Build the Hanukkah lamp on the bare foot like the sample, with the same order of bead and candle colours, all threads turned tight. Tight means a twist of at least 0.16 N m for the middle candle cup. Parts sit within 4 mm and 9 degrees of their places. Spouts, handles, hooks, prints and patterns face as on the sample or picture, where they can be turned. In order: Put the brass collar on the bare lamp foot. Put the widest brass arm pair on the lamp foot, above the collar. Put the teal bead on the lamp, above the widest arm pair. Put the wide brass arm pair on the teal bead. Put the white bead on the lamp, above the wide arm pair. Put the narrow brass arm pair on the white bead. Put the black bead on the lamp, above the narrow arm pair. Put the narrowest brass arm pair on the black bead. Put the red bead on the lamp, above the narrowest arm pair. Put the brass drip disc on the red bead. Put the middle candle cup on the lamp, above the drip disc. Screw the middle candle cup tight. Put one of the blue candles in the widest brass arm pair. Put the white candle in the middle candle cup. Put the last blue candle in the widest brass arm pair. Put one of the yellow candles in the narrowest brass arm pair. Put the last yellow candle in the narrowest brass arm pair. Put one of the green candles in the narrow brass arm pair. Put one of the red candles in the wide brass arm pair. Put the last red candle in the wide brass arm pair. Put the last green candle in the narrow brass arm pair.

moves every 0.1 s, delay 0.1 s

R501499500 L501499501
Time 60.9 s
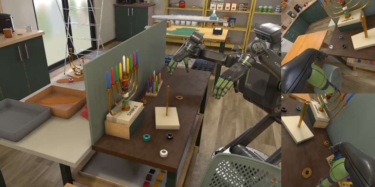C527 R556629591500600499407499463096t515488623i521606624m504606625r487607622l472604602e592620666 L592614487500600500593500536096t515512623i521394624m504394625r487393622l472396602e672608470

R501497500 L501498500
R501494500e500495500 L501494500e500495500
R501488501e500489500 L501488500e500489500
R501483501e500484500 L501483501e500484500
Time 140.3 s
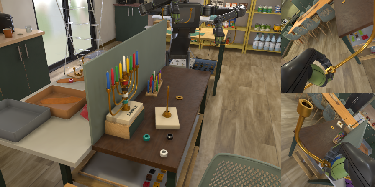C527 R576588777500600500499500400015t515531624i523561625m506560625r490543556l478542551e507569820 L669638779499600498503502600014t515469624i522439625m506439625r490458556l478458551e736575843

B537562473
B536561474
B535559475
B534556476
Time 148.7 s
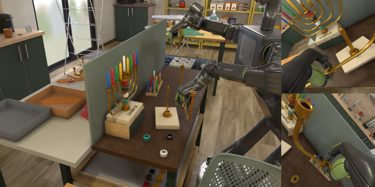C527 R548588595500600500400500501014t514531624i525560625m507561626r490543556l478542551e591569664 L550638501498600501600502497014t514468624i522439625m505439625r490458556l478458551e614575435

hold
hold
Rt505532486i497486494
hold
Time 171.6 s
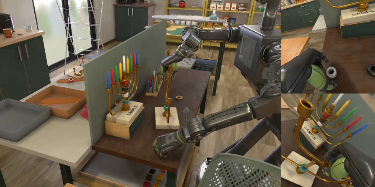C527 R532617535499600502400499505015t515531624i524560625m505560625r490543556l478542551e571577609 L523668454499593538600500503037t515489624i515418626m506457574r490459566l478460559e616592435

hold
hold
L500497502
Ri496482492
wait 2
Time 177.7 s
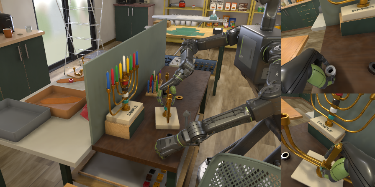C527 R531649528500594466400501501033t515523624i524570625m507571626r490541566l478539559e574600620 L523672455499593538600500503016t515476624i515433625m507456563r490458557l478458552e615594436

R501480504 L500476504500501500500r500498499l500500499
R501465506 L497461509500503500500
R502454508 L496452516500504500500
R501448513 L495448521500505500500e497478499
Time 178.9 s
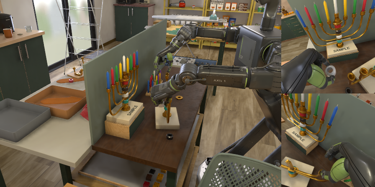C527 R527614562498596472401502513037t515521624i524573625m507573626r490541566l478539559e577579643 L519619479507593537598500483017t515476624i515433625m507455563r490457556l478458551e613574435

R496508554504507499500 L516481546501504500500e496486504
R497510554504507499500 L517495550501502500500
R499512554504507499500 L516503552500502500500
R502513552504507500500 L514508552
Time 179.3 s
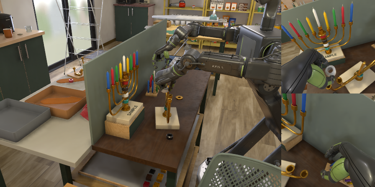C527 R526618587497598478403502525037t515521624i524573625m507573626r490541566l478539559e587580660 L526614501509593537597500477017t515476624i515433625m507455563r490457556l478458551e610568438

R504515552504507499500 L513510551
R506516551504507499500 L512509543t500483496
R508518550504507499500 L509506531e488495510
R511520549504507499500 L505503517
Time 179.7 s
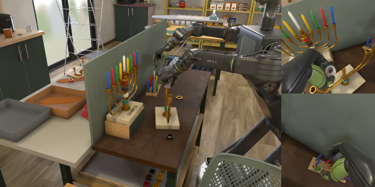C527 R527625607496599484406502534037t515521624i524573625m507573626r490541566l478539559e595582669 L530617518509593536597500476017t514476624i515433625m507455563r490457556l478458551e606567441

R512520548504507499500
R512520547504507500500
R511519546504507499500
R509514539503506499500
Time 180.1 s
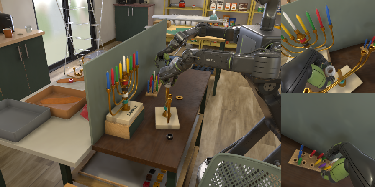C527 R532634629496599490410501544037t515521624i524573625m507573626r490541566l478539559e607584679 L531618521509593537597500476016t513476624i515433625m507455563r490457556l478458551e604566443

R506507530502504500500
R503502517501502500500
hold
R501499500 Lt503483496
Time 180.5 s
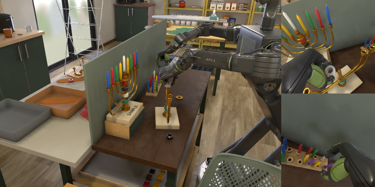C527 R534638640496600492412500548037t515521624i524573625m507573626r490541566l478539559e615585684 L531618521509593537597500476016t513476624i515433625m507455563r490457556l478458551e604566443

hold
hold
L502499500
hold
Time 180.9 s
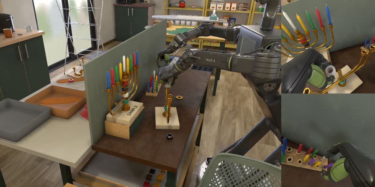C527 R534638640496600492412500548037t515521624i524573625m507573626r490541566l478539559e615585684 L531618521509593537597500476017t514476624i515434625m507455563r490457556l478458551e604566443

R501498499
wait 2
R501499499
hold
L502498503
L504498513501500499500
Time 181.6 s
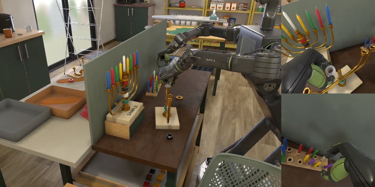C527 R534638639496600492412500548037t515521624i524573625m507573626r490541566l478539559e614585683 L531618521509593537597500476017t514476624i515434625m507455563r490457556l478458551e604566443

L505499519
L504504515
L503508508
L502510503
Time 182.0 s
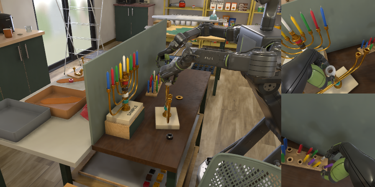C527 R534638640496600492412500548037t515521624i524573625m507573626r490541566l478539559e614585683 L532619527510592537597499476017t514476624i515434625m507455563r490457556l478458551e601566445

L501510500
L501510499
L501512499
L501520500e496505503
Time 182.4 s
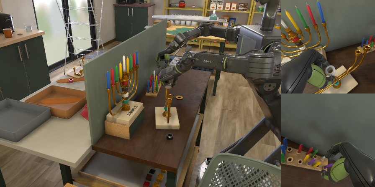C527 R534638639496600492412500548037t515521624i524573625m507573626r490541566l478539559e614585683 L532623528510592537597499476017t514476624i515434625m507455563r490457556l478458551e600568446

L501528499
L501535499
L501537499
L501531500
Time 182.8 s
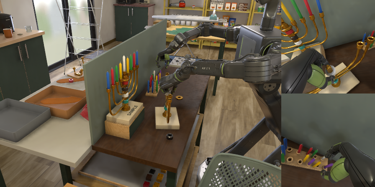C527 R534638639496600492412500548037t515521624i524573625m507573626r490541566l478539559e614585683 L532635527510592537597499476016t515476624i515434625m507455563r490457556l478458551e599572446

L501522500
L501514499
L501507499
L502503500
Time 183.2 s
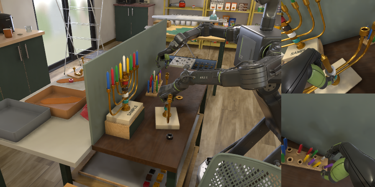C527 R534638639496600492412500548037t515521624i524573625m507573626r490541566l478539559e615585683 L532646527510592538597499476016t515476624i515434625m507455563r490457556l478458551e597578447

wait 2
Lt502485497i502514497
Lt501494499i501506499
Lt500501500i500499500
Lt500503500i500497500
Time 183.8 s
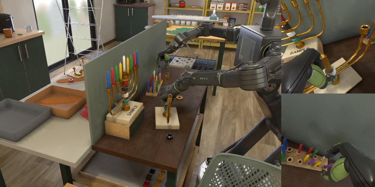C527 R534638639496600492412500548037t515521624i524573625m507573626r490541566l478539559e614585683 L532647528510592538597499476018t515477624i515433625m507455563r490457556l478458551e597578447

Lt500504500i500496500
Lt500513500i500485500m500501504r500502503l501501503
Lt500510500i500487500m500502507r500501503l500501503
Lm500501508r500502506l501502506
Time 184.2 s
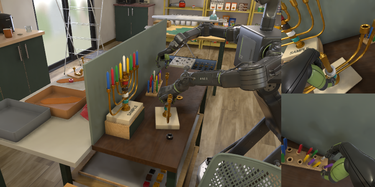C527 R534638639496600492412500548037t515521624i524573625m507573626r490541566l478539559e614585683 L532647528510592537597499476034t515487624i515420626m507457567r490458558l478459553e597578447

Lm500500506r500501504l500501504
Lm500499504l500500503
L501498499r500500502l500500502
L500491498r500500502
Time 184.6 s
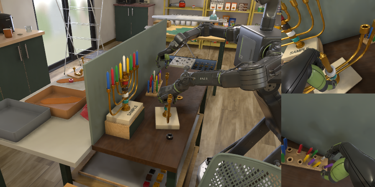C527 R534638639496600492412500548037t515521624i524573625m507573626r490541566l478539559e614585684 L532647528510592537597499476037t515489624i515418625m507457573r490459562l478460557e597578447

L500481497500499500500m499500501r500500502e501487500
Re498498499 L499470498500495500500r500500502l501500501
L499462498500489500500m500500501
L497456500500485500500r500501501
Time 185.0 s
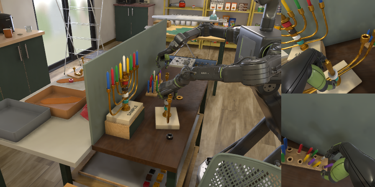C527 R534637639496600492412500548037t515521624i524573625m507573626r490541566l478539559e614585684 L532638527508592538598499482037t515489624i515418625m506456574r490459565l478460559e598574447

L496457502499484500500r500501501l500501501
L494459504499484501500
L491463505500484501500
L488469506500484500500
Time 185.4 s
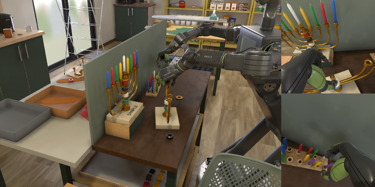C527 R534638639496600492412500548037t515521624i524573625m507573626r490541566l478539559e614584684 L528618528497592538600500509037t515489624i515418625m506456574r490460566l478461560e598564449

L485474507499485500500
L488478505499488500500
L492480503500491501500e494486512
L497487500
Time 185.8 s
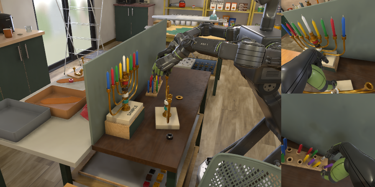C527 R534638640496600492412500548037t515521624i524573625m507573626r490541566l478539559e614584683 L522610530491593536597500526037t515489624i515417625m506456574r490460566l478461560e594560455

hold
L501499498500500500500
hold
hold
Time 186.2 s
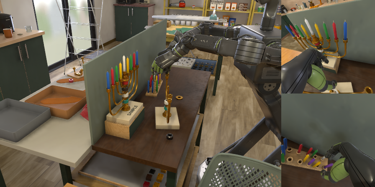C527 R534638639496600492412500548037t515521624i524573625m507573626r490541566l478539559e614584683 L521607530489593536596500528037t515489624i515417625m506456574r490460566l478461560e593557456

hold
hold
L502500498
hold
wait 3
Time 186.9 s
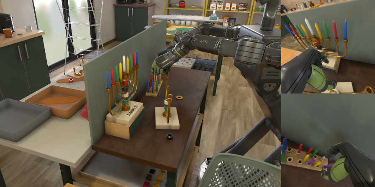C527 R534638639496600492412500548037t515521624i524573625m507573626r490541566l478539559e614584684 L522608530489593536596500528037t515489624i515417625m506456574r490460566l478461560e594558456

B498496499
B496491498
B493484496
B490479495
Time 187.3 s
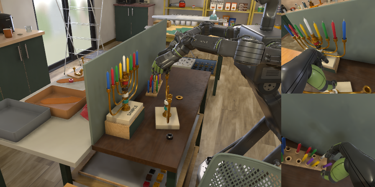C527 R535637642496600493413500548037t515521624i524573625m507573626r490541566l478539559e616584685 L522608532490593536596500528037t515489624i515417625m506456574r490460566l478461560e594558458

B487473494
B485468493
B483462491
B480458490
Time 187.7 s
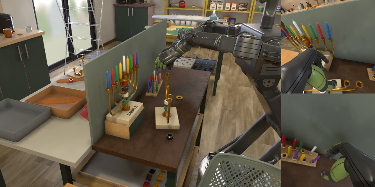C527 R544637660496600493414500551037t515521624i524573625m507573626r490541566l478539559e626584702 L529608551490593536597500525037t515489624i515417625m506456574r490460566l478461560e598558475

B478454489
B476450488
L502499500 B475446487
B473443486
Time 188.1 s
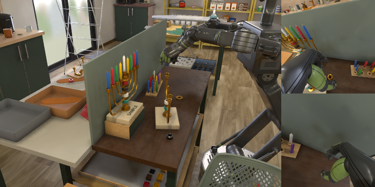C527 R557637686496600493416500554037t515521624i524573625m507573626r490541566l478539559e641584725 L538608577492593537598500522037t515489624i515417625m506456574r490460566l478461560e605558499

B472441486
B471438485
B470437485
B469436485
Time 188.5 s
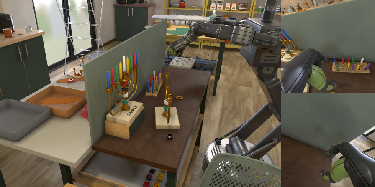C527 R575638717495600493418500557037t515521624i524573625m507573626r490541566l478539559e660584752 L551608610493593537598500517037t515489624i515417625m506456574r490460566l478461560e615558528

B469435485
B470436485
B470437485
B470438485
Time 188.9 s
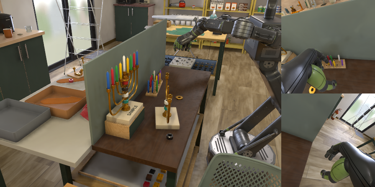C527 R593638745495600493420500561037t515521624i524573625m507573626r490541566l478539559e676584773 L565608639495593537599500514037t515489624i515418625m506456574r490460566l478461560e623558551

B470439485
B472441486
B474444487
B475447487
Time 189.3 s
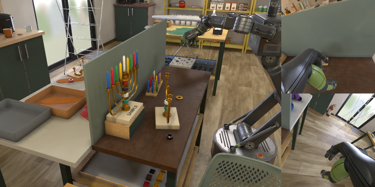C527 R615638778495600493423500564037t515521624i524573625m507573626r490541566l478539559e703584805 L582608673496593537600500509037t515489624i515418625m506456574r490460566l478461560e638558585

B476451488
B479456490
B481459491
B483463491
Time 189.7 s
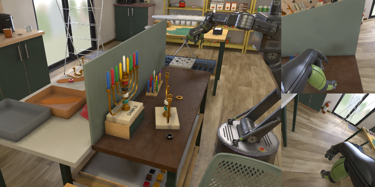C527 R630638797494600493425500567037t515521624i524573625m507573626r490541566l478539559e716584820 L594608693498593537600500506037t515489624i515418625m506456574r490460566l478461560e646558602

B486469492
B488474494
B491480495
B493486497
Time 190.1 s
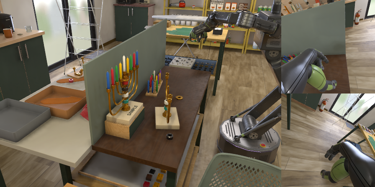C527 R641638812494600493427500568037t515521624i524573625m507573626r490541566l478539559e730584834 L603608709498593537600500504037t515489624i515418625m506456574r490460566l478461560e654558618

B496492498
hold
hold
hold
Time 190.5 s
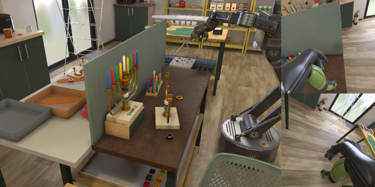C527 R643638814494600493427500569037t515521624i524573625m507573626r490541566l478539559e732584836 L604608711499593537600500503037t515489624i515418625m506456574r490460566l478461560e656558620

hold
hold
hold
hold
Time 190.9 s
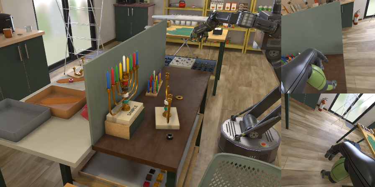C527 R643638814494600493427500569037t515521624i524573625m507573626r490541566l478539559e732584836 L604608711499593537600500503037t515489624i515417625m506456574r490460566l478461560e655558621

hold
hold
hold
B501497503
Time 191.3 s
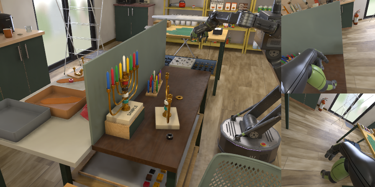C527 R643638814494600494427500569037t515521624i524573625m507573626r490541566l478539559e732584836 L604608711499593537600500503037t515489624i515417625m506456574r490460566l478461560e655558621

B503493507
B505489511
B507485515
B508481519
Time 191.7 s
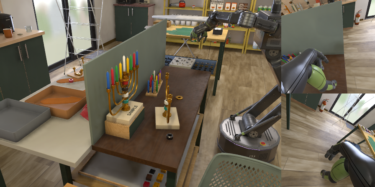C527 R639637815495600494425500566037t515521624i524573625m507573626r490541566l478539559e727584840 L603608710498593538600500506037t515489624i515418625m506456574r490460566l478461560e657558623

B510477523
B512474527
B514470531
B515466534
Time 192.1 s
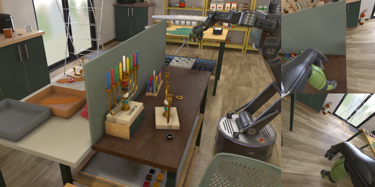C527 R628637818495600493420500560037t515521624i524573625m507573626r490541566l478539559e714584850 L601608711495593537599500514037t515489624i515418625m506456574r490460566l478461560e661558628

B517463537
B519459542
B521456546
B522454547
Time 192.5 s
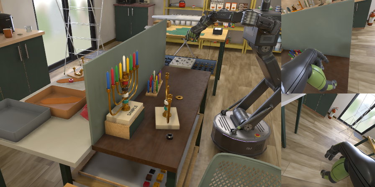C527 R613637821496600493414500551037t515521624i524573625m507573626r490541566l478539559e698584860 L597608711491593536597500525037t515489624i515417625m506456574r490460566l478461560e665558634

L501499500 B523451550
B524448553
B526446556
B527444558
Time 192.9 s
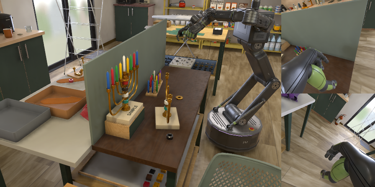C527 R587637822497600492406500535037t515521624i524573625m507573626r490541566l478539559e661584877 L591608711484593534591500541037t515489624i515417625m506456574r490460566l478461560e672558648

B528442560
B529440562
B530438564
B531437565
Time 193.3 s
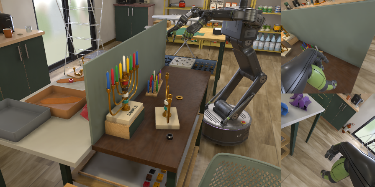C527 R564638819499600492402500520037t515521624i524573625m507573626r490541566l478539559e633584884 L585608711479593531583500555037t515489624i515417625m506456574r490460566l478461560e676558659

B532436566
B532436566
B531436566
B532435567
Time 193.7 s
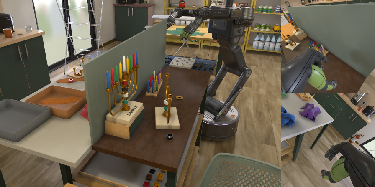C527 R536638810500600491400500500037t515521624i524573625m507573626r490541566l478539559e591584887 L579608708473593526571500571037t515489624i515418625m506456574r490460566l478461560e678558675

B532436567
B532435568
B531436566
B531436566
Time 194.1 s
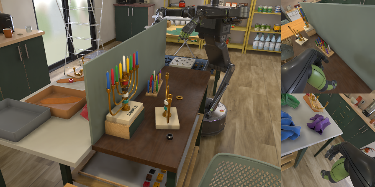C527 R511638795502600492402500480037t515521624i524573625m507573626r490541566l478539559e549584882 L573608704469593520555500584037t515489624i515417625m506456574r490460566l478461560e677558692

B531438564
B530439563
B529440562
B528442560
